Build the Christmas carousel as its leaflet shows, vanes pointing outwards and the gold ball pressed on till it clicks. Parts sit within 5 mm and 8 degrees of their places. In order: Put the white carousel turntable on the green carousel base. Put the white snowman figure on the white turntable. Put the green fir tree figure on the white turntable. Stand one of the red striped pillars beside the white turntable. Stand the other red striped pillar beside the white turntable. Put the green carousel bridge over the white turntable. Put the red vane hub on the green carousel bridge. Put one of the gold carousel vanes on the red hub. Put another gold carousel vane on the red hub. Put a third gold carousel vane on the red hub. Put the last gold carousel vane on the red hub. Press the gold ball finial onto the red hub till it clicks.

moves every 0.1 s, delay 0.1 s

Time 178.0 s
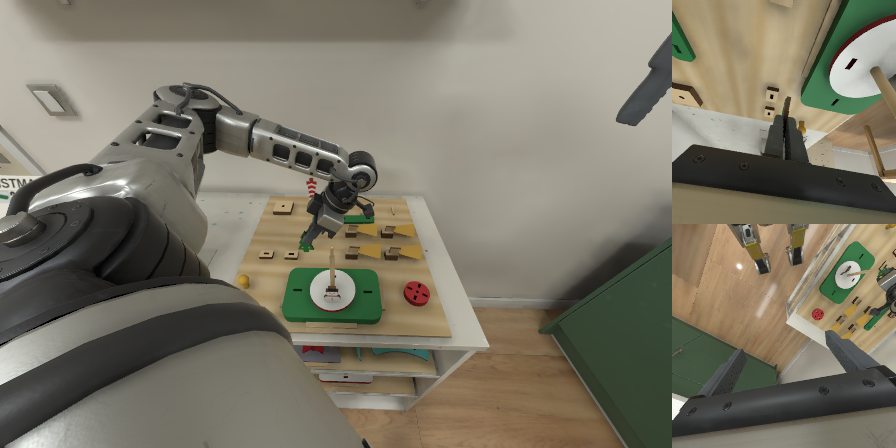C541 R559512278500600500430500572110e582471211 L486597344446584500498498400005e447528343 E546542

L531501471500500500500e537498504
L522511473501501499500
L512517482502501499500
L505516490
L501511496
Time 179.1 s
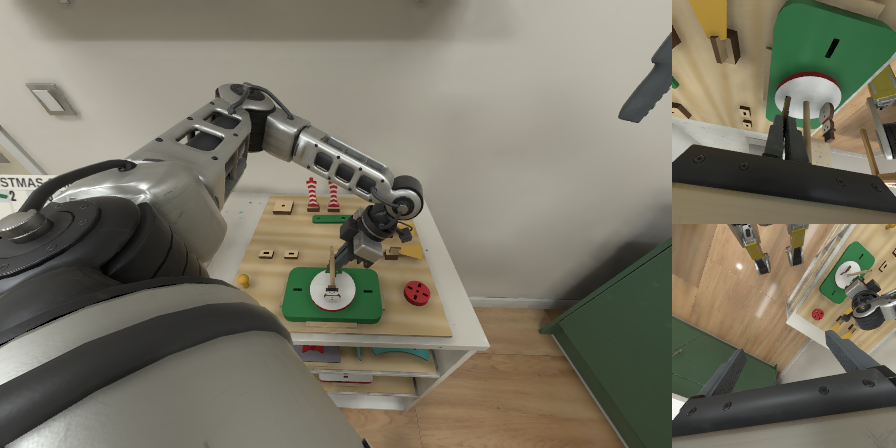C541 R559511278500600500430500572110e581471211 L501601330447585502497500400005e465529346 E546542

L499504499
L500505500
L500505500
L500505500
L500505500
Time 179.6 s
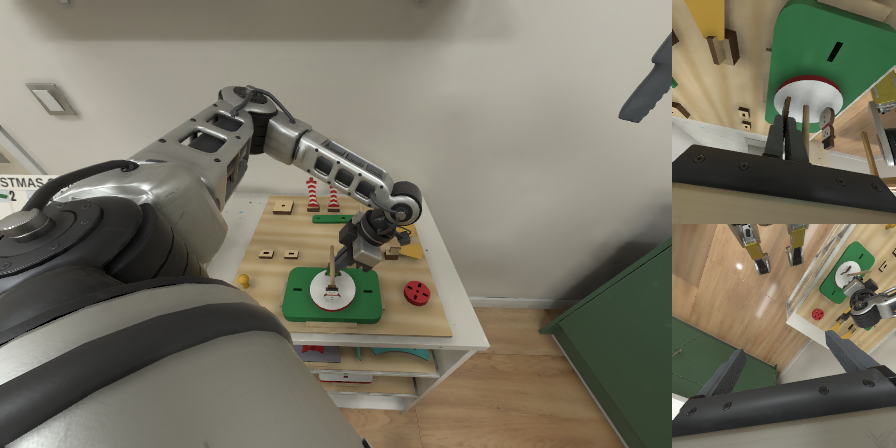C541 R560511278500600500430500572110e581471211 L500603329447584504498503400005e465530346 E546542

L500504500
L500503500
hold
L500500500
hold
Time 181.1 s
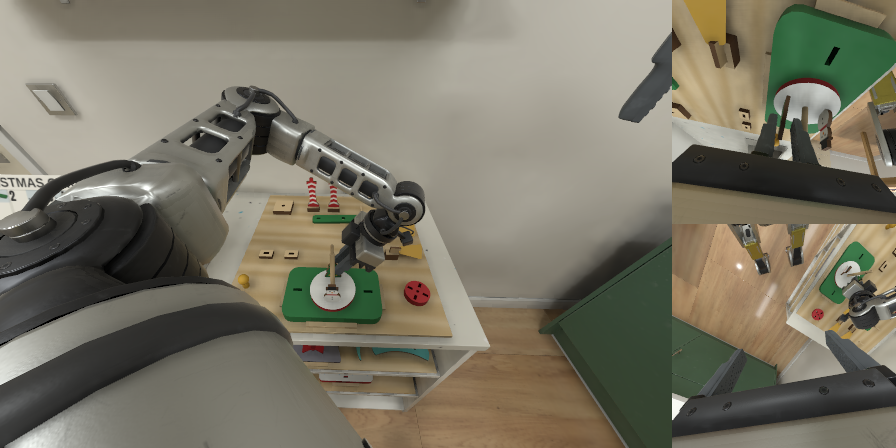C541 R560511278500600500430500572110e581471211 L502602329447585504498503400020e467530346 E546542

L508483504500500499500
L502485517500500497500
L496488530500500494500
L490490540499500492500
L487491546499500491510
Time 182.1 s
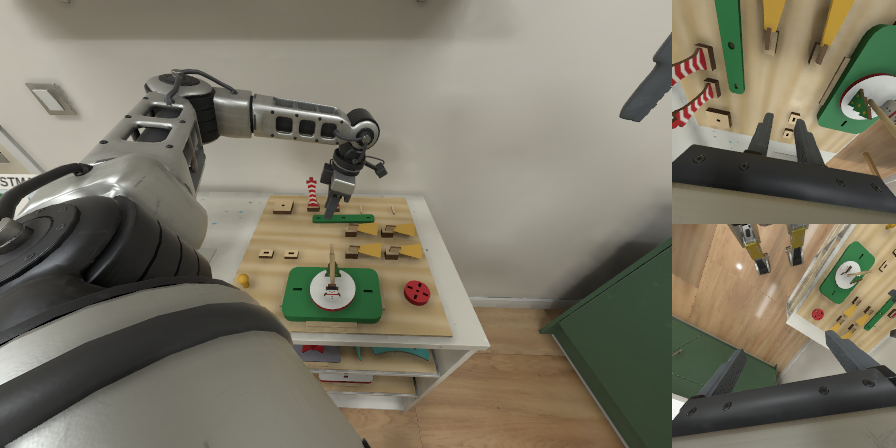C541 R560511278500600500430500572110e581471211 L495590365471596501499501400030e445525343 E546542

L483495552500500489500
L483495552500500489500
L483496551500500490500
L484497547500500490500
L487497541500501492500
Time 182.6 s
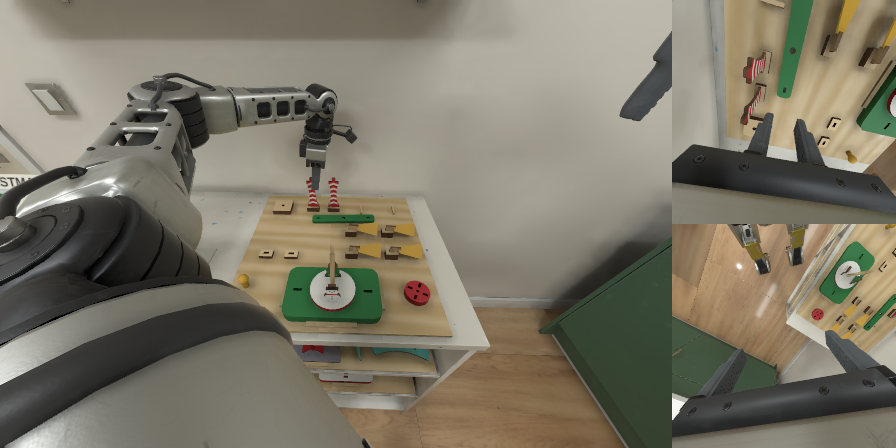C541 R559511278500600500430500572110e581471211 L485587393491600500499500400030e439526341 E546542

L490498532500501494500
L494500521500500496500
L498501510
hold
hold
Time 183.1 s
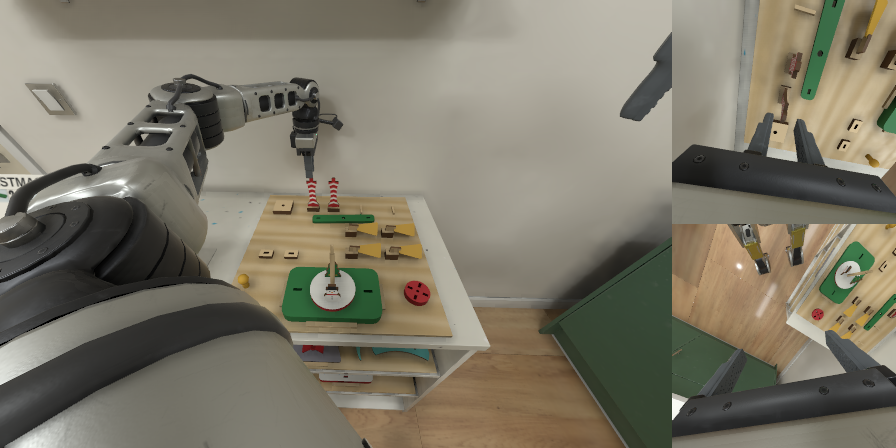C541 R560511278500600500430500572110e581471211 L481587405500600500498500400030e445527343 E546542

hold
L500511500500500499500e500499500
L501521500
L501526500
L501524499
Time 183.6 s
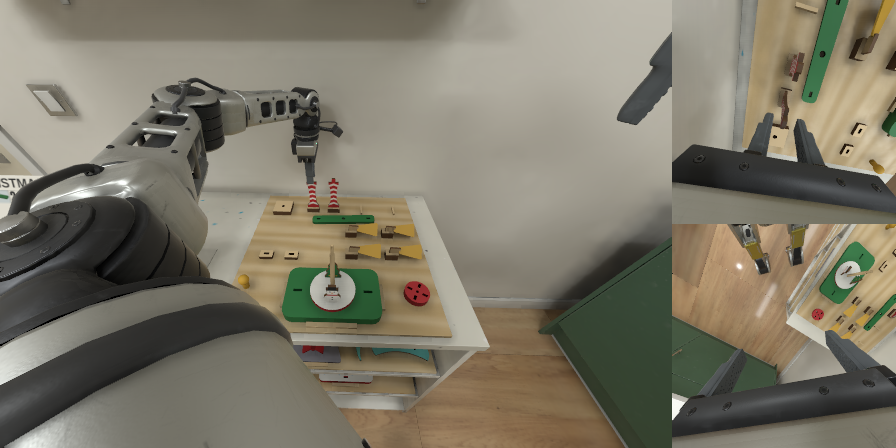C541 R559512278500600500430500572110e582471211 L482593405500600500498500400030e445528343 E546542

L500516500
L500507500
L500502500
hold
L500500500500500500470
hold
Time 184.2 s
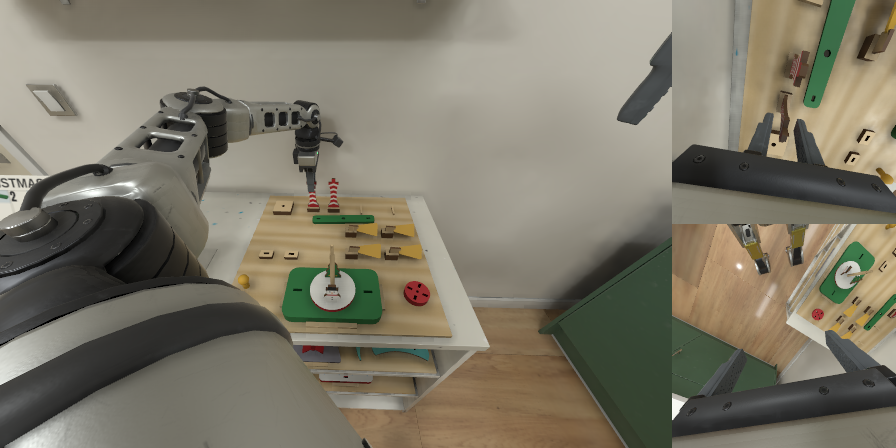C541 R560512278500600500430500572110e581471211 L482599405500600500498500400030e446531343 E546542

hold
hold
L500498500
L500487500
L501476497
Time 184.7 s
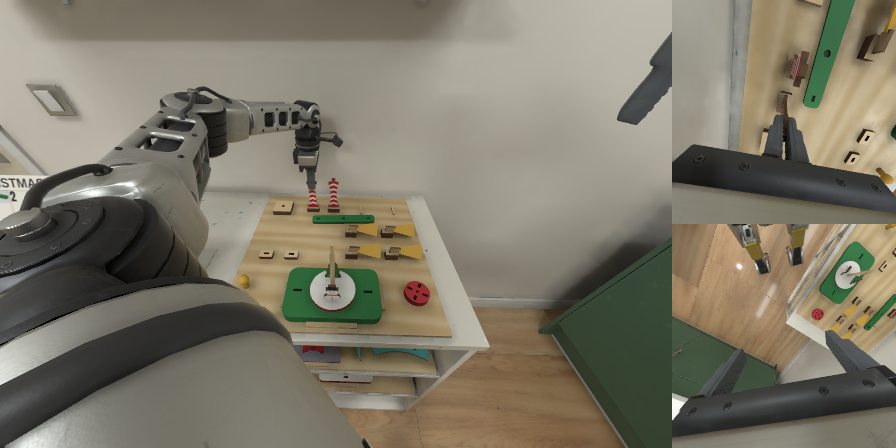C541 R560512278500600500430500572110e581471211 L482598405500600500498500400005e446531343 E546542

L506476485
L513482471
L518487459
L521491453
L522494449
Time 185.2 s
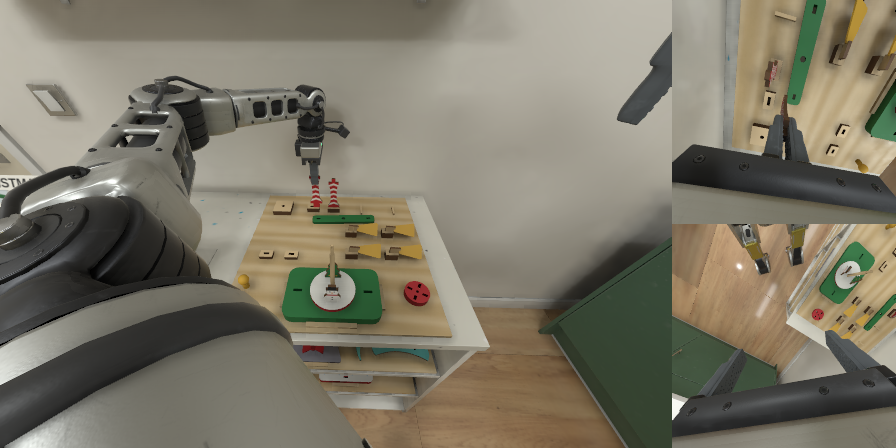C541 R560512278500600500430500572110e582471211 L487588394500600501498501400005e438527341 E546542

L523497448500500501500
L523499448
L524500448499500500500
L524501448e503496501
L524502448
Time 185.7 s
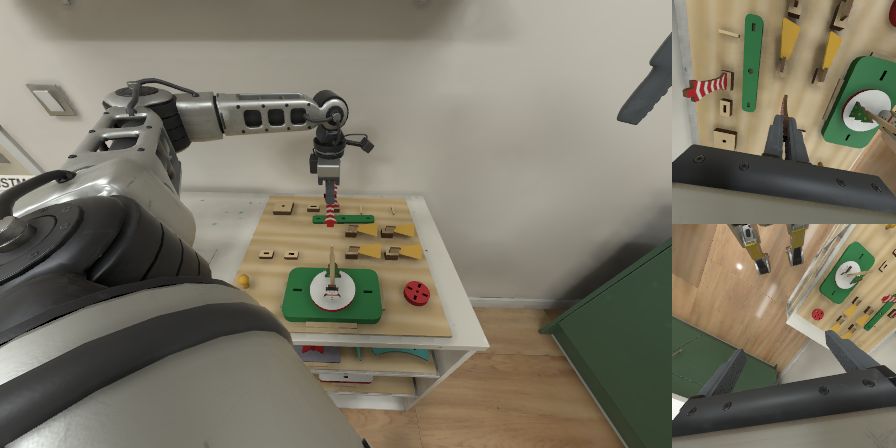C541 R560512278500600500430500572110e581471211 L499586367499600502498502400005e433528338 E546542

L524502448
L524503448
L524504449
L524505449
L522506453e528495509
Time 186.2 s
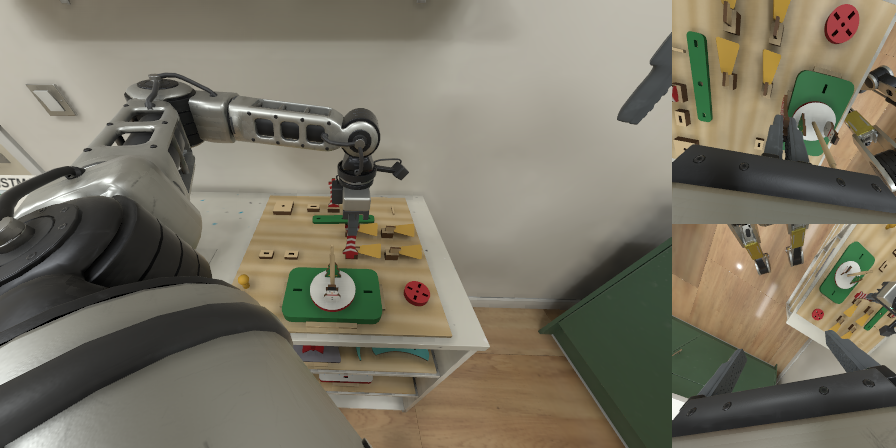C541 R560511278500600500430500572110e581471211 L512588339499600501498501400005e440526341 E546542

L518507461499500499500e529496506
L512508474e519498504
L506508486
L502504495
hold
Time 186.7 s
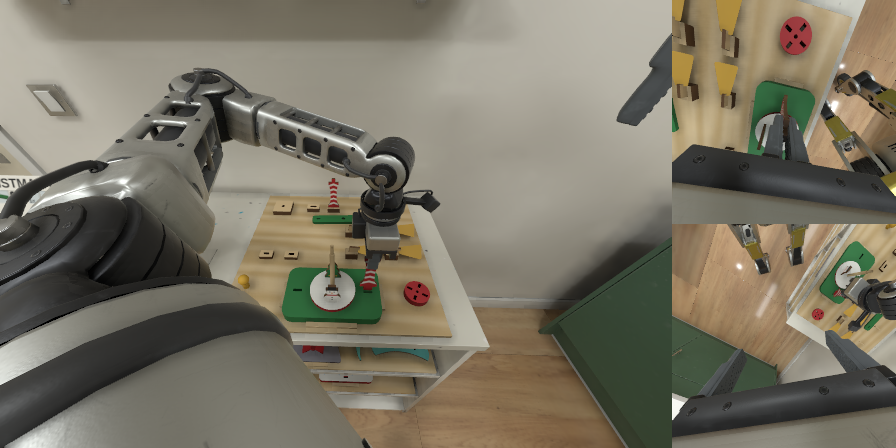C541 R560512278500600500430500572110e581471211 L520591321500600500498500400005e453525345 E546542

hold
L500501501
L500503501500501500500
L500504501
L500505500
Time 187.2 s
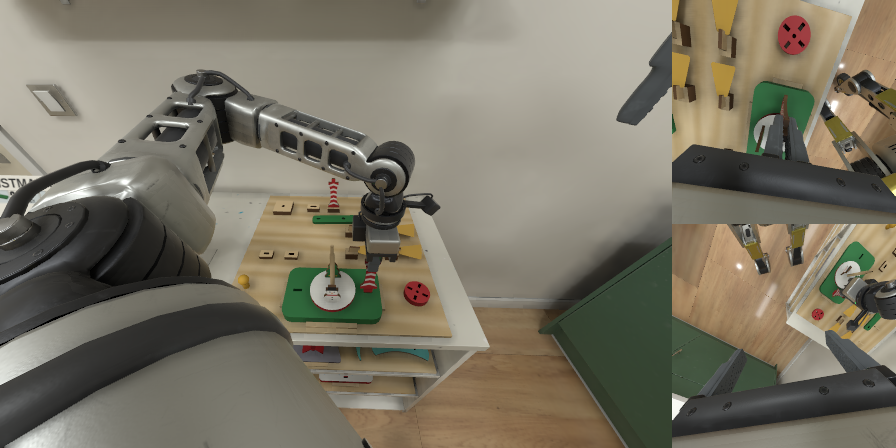C541 R559512278500600500430500572110e581471211 L520593321500600500497500400005e453525345 E546542

L500505500
L500505500
L500506500
L500506500
L500505500
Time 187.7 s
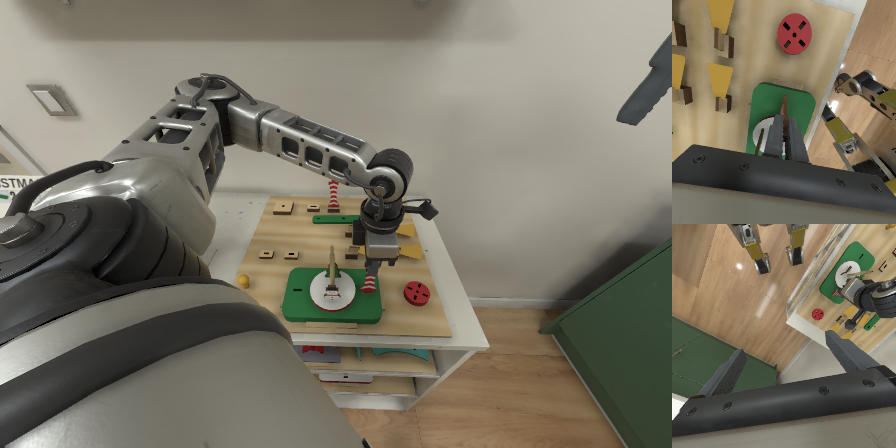C541 R559512278500600500430500572110e581471211 L520595321500600500497500400005e453526345 E546542

L500505500
L500504500
L500502500
hold
hold
L500500500
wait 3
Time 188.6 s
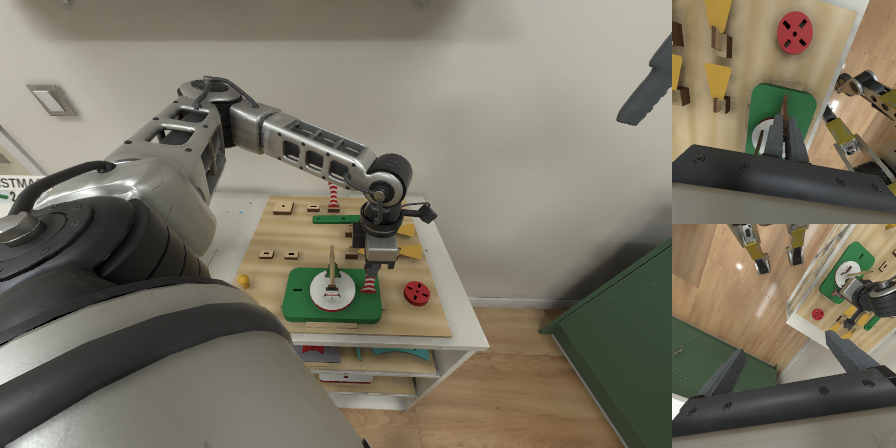C541 R560512278500600500430500572110e582471211 L520597321500600500497500400005e454527345 E546542

L500500500500500500519
hold
hold
hold
L500496500
L500485500
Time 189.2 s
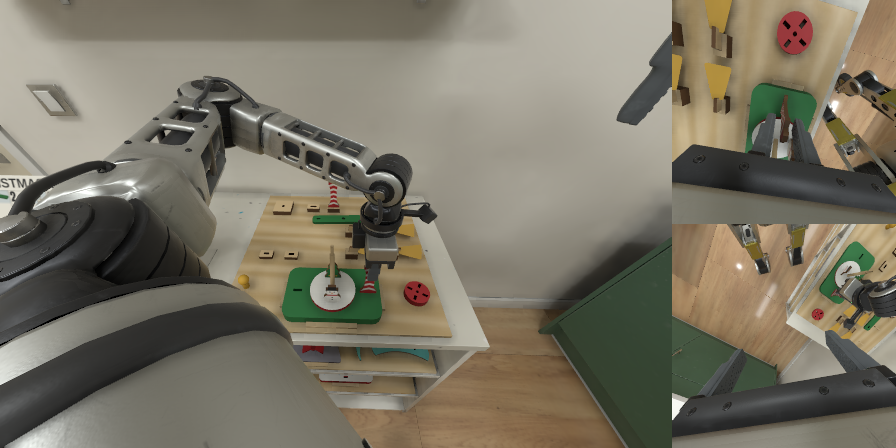C541 R560512278500600500430500572110e582471211 L520597321500600500497500400024e454527345 E546542

L500475500
L500471500
L499473506500500501500
L496480521500500502500
L493488535500500504500
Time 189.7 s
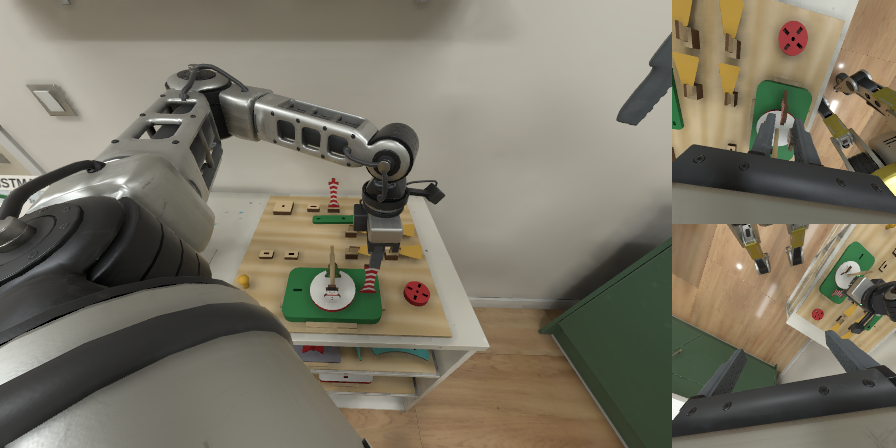C541 R560512278500600500430500572110e582471211 L520585322500600500497500400024e452523344 E546542

L491494546500500505500
L490497552500500505506
L489500555500500506500e497497499
L488503556501500507500
L489504556501500507500
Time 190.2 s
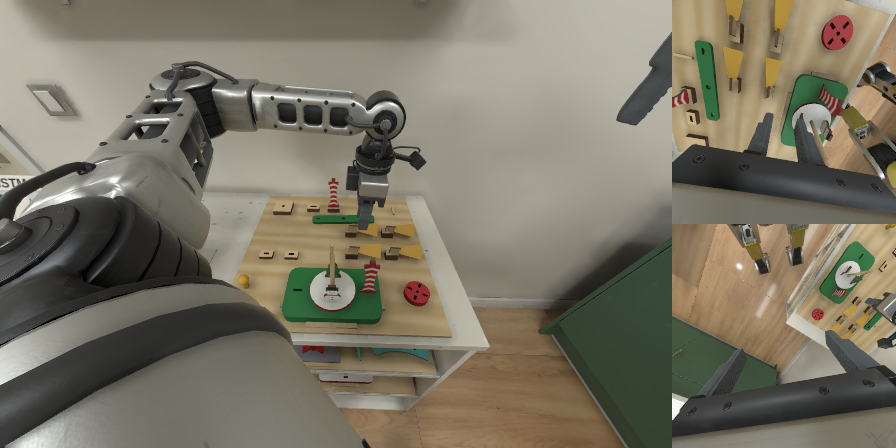C541 R560511278500600500430500572110e582471211 L515581346491600499497499400030e448522343 E546542

L488505556501500507500
L489505556501500507500
L489506556501500507500
L489506556501500506500
L489507554501500506500
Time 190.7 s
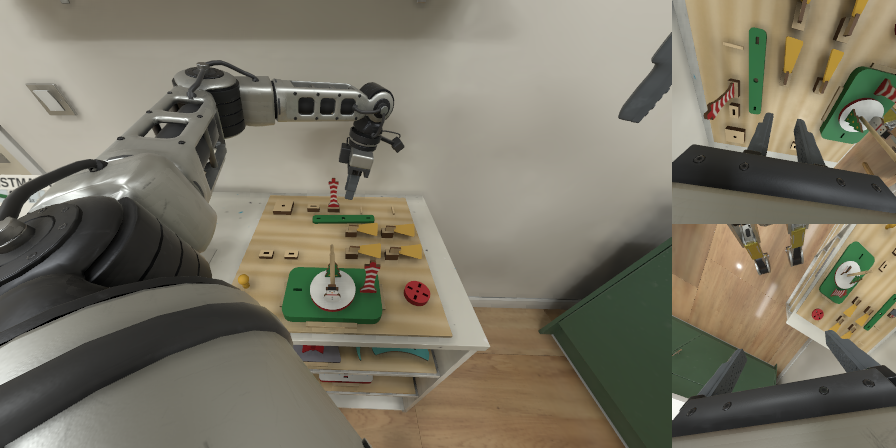C541 R559511278500600500430500572110e581471211 L509583376479598499498499400030e456523345 E546542

L490507549502500506500
L492506544502501505500
L493506537501501504500
L495505528
L498503515
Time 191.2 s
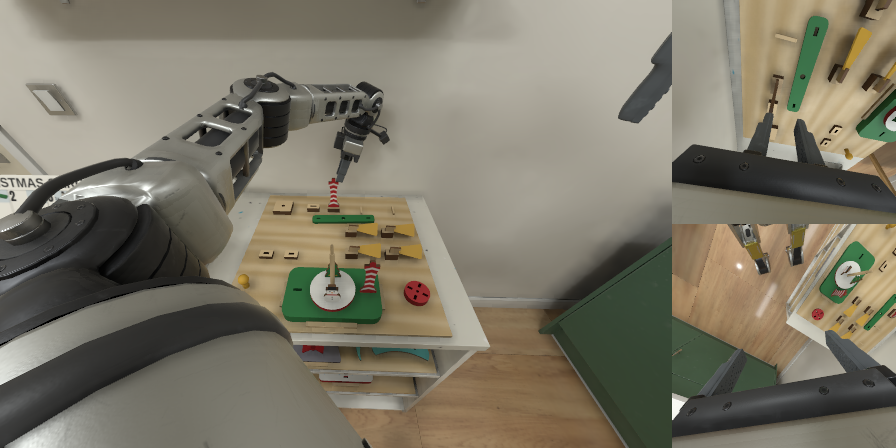C541 R559511278500600500430500572110e581471211 L503587401470596499498499400030e474527345 E546542

hold
L500500501501500501500
hold
L501501500
hold
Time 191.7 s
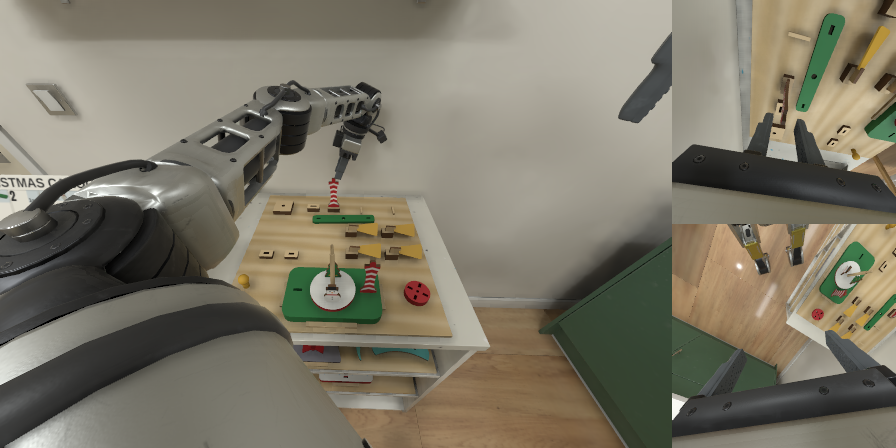C541 R559511278500600500430500572110e581471211 L502587404469595500498499400030e480529344 E546542

hold
L499506499
L496517499501500500500
L493524500
L492524500
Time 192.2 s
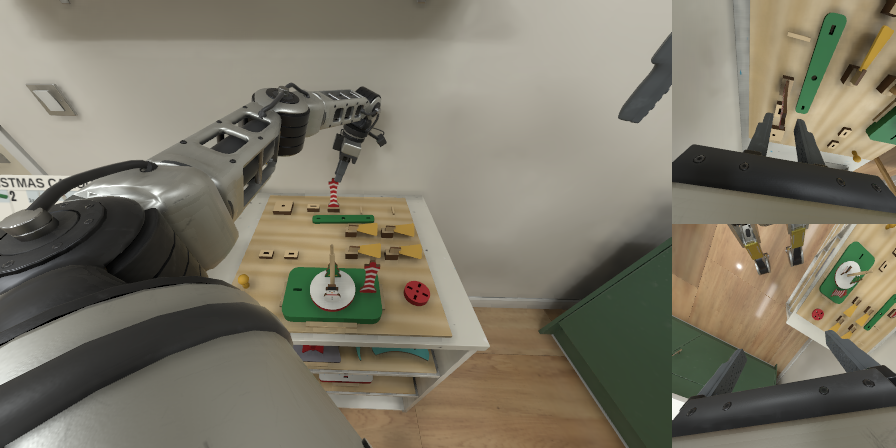C541 R559511278500600500430500572110e581471211 L502591404469595501497500400030e478530345 E546542

L494518500
L497510500
hold
hold
L500500500500500500470
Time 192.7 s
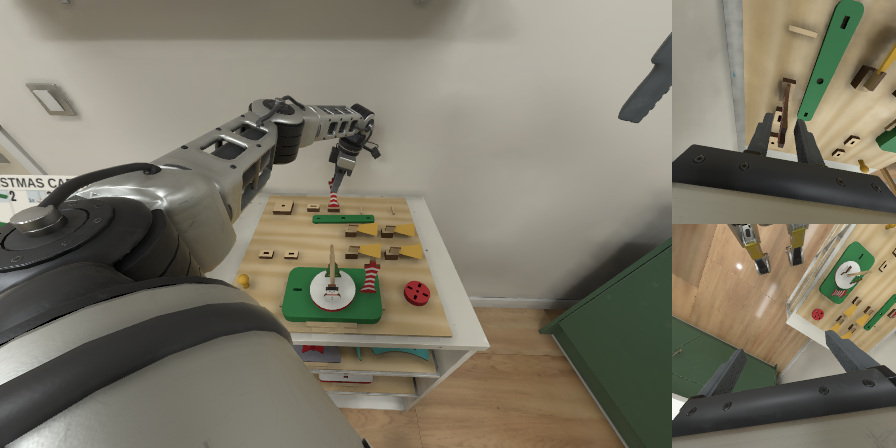C541 R560511278500600500430500572110e581471211 L499599404469595501498500400030e476534345 E546542

hold
hold
hold
L500497500
L500486500
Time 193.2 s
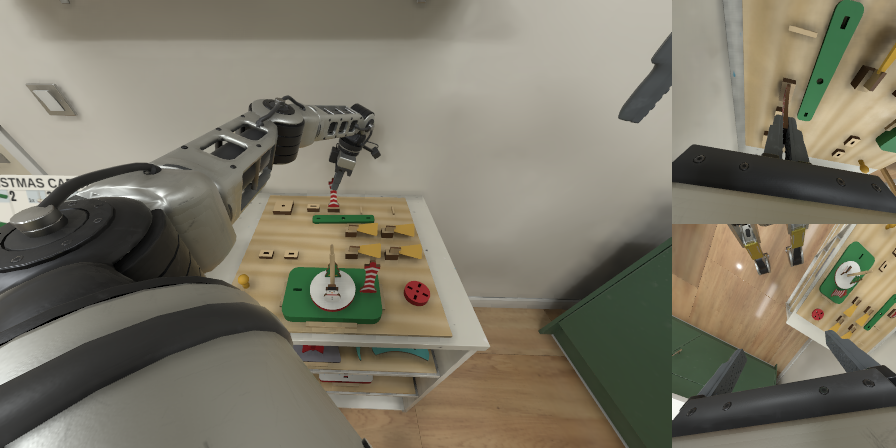C541 R560511278500600500430500572110e581471211 L499598404469595501498500400005e476534345 E546542

L499476497
L496479485
L493486473
L490491465e457484499
L488493456e455487496
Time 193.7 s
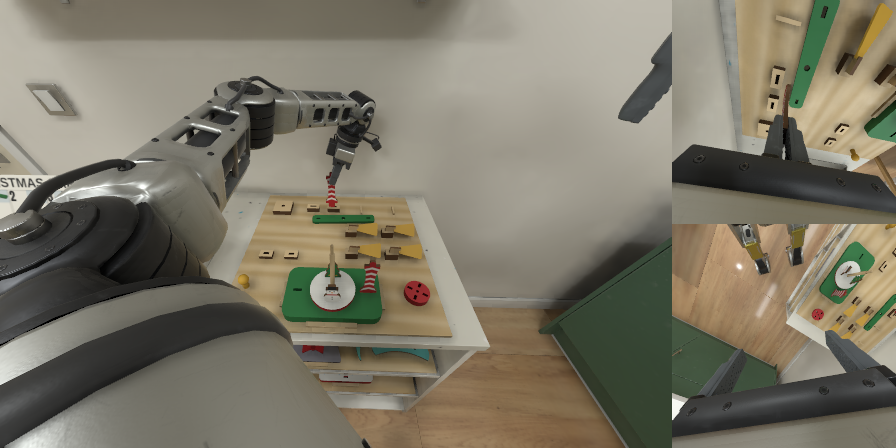C541 R560511278500600500430500572110e581471211 L497589396469595502497501400005e466528346 E546542

L487495447
L486497444
L486498444
L486500444
L486501444
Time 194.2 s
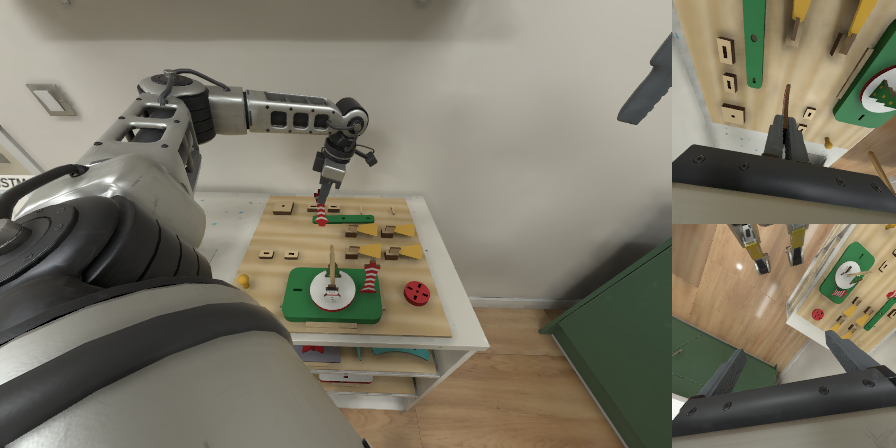C541 R560512278500600500430500572110e582471211 L491588369469595502497501400005e443525342 E546542

L486501444
L486502444
L486502445
L486503445
L487505447
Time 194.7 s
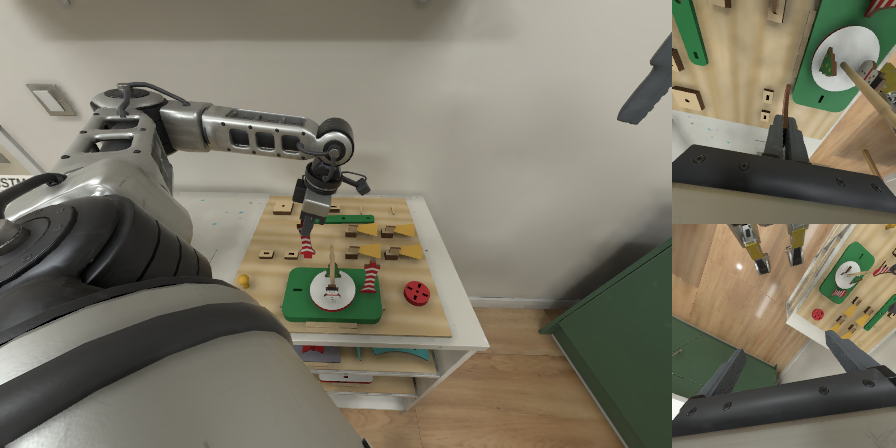C541 R560511278500600500430500572110e582471211 L483588339469595502497501400005e429528337 E546542

L489507454
L493508469
L496508484
hold
hold
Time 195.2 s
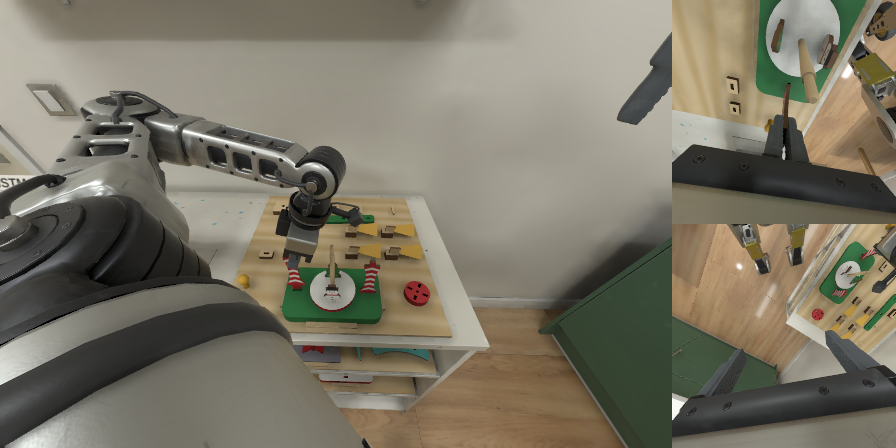C541 R560512278500600500430500572110e581471211 L479592322469595501498501400005e426530335 E546542

L500500499
hold
L500500500
hold
L500502501
L500504501
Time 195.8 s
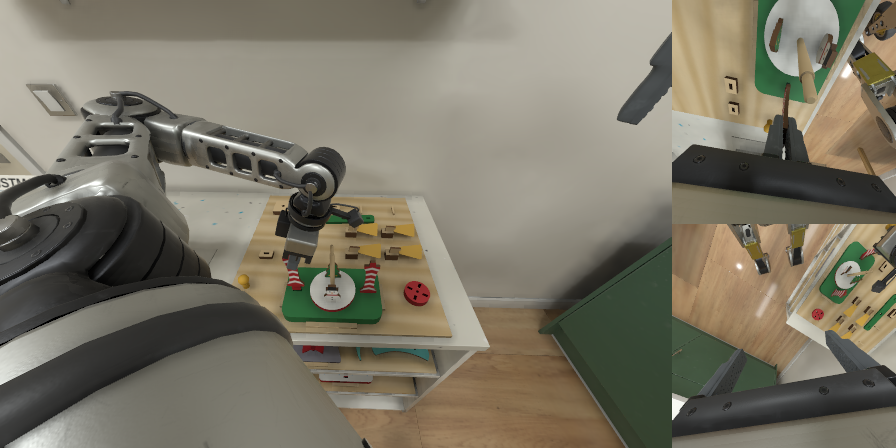C541 R559512278500600500430500572110e581471211 L479592322469595501498500400005e426530335 E546542

L500505500
L501505500
L501505500
L500505500
L499506500
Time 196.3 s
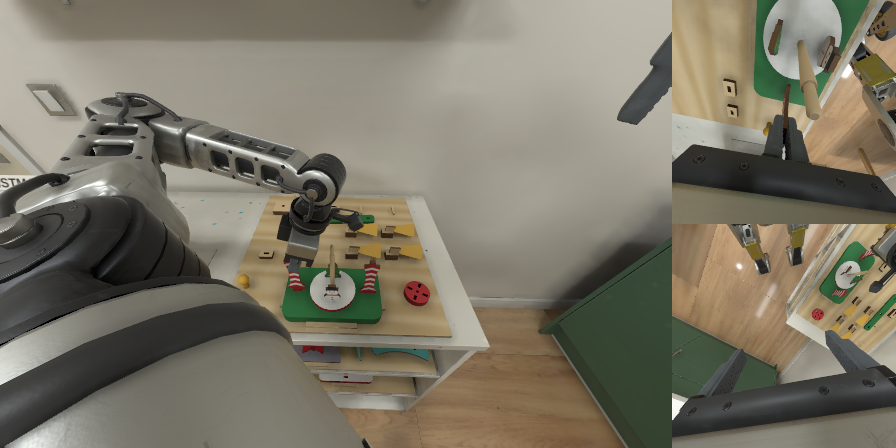C541 R560512278500600500430500572110e581471211 L479595322469595501498500400005e427530335 E546542

L500506500
L500505500
L500504500
hold
hold
